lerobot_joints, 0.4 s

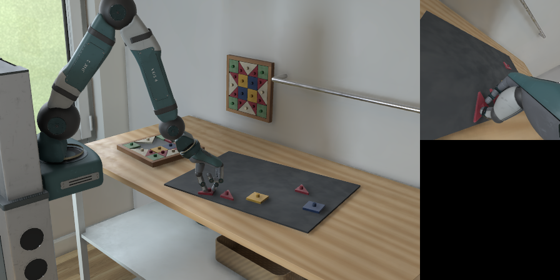R joints 30 25 139 -21 0, 437 -197 28, 0 0 -100, 87 -49 0, 4, tips 15 33 124, 16 60 126, 6 44 74. Torso joints 572. Base. Camera -488 -1322 710, 60 73 -34, 77 -64 0
{"j1.pos": 29.7, "j2.pos": 25.2, "j3.pos": 138.8, "j4.pos": -20.8, "j5.pos": 0.0, "grip.pos": 4, "thumb_x.pos": 15.2, "thumb_y.pos": 33.4, "thumb_z.pos": 124.1, "index_x.pos": 15.6, "index_y.pos": 60.1, "index_z.pos": 125.6, "middle_x.pos": 6.2, "middle_y.pos": 43.9, "middle_z.pos": 73.9, "t1.pos": 572.4, "forward.pos": 0.0, "left.pos": 0.0, "turn_left.pos": 0.0}

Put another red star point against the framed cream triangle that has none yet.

{"j1.pos": 29.6, "j2.pos": 24.4, "j3.pos": 138.9, "j4.pos": -20.1, "j5.pos": 0.0, "grip.pos": 0, "thumb_x.pos": 15.2, "thumb_y.pos": 35.4, "thumb_z.pos": 123.1, "index_x.pos": 15.6, "index_y.pos": 55.9, "index_z.pos": 124.5, "middle_x.pos": 6.3, "middle_y.pos": 44.0, "middle_z.pos": 69.1, "t1.pos": 572.4, "forward.pos": 0.0, "left.pos": 0.0, "turn_left.pos": 0.0}
